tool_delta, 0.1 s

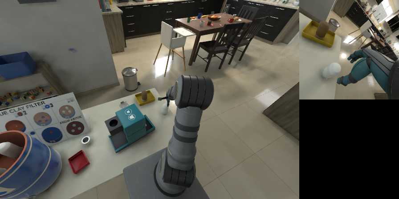R 129 629 549, 0 100 0, 8 0 100, 60, tips 12 3 104, 18 76 105, 3 75 105. Base. Head -25 48. Camera 779, 0 74 67, 100 0 0

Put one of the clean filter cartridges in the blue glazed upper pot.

R509506527500500500499t500500500i500500500m500500500 B500500500
